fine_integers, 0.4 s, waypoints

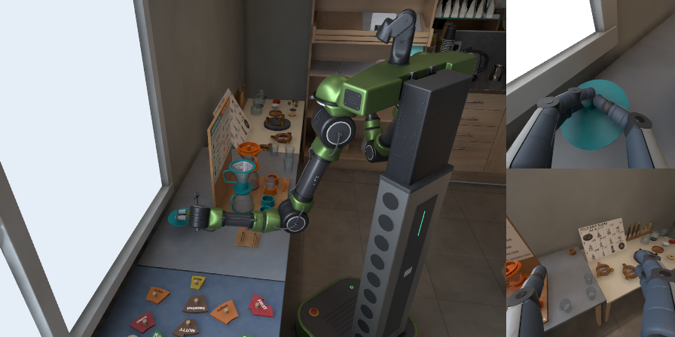R 597 -218 397, 85 40 -34, 42 -91 0, 126, tips 0 -75 146, 12 74 147, -12 74 147. L 493 608 92, 88 20 -43, 5 -94 -34, 3, tips 0 11 144, 12 -2 142, -12 -16 147. Base. Camera -706 1101 1075, 70 -49 -52, -58 -81 -1
59673,-21830,39730,-23322,-5153,-16343,12610,0,-7489,14557,1152,7365,14673,-1152,7365,14673,49295,60792,9233,-24075,1935,-14528,286,0,1097,14369,1152,-204,14233,-1152,-1595,14727,0,0,0

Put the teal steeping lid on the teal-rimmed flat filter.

59652,-21853,39740,-23307,-5135,-16350,12610,0,-7483,14560,1152,7360,14675,-1151,7360,14675,41350,64701,12202,-23012,-2043,-12955,0,0,197,14069,1152,-180,14225,-1151,194,14029,-3,2,1
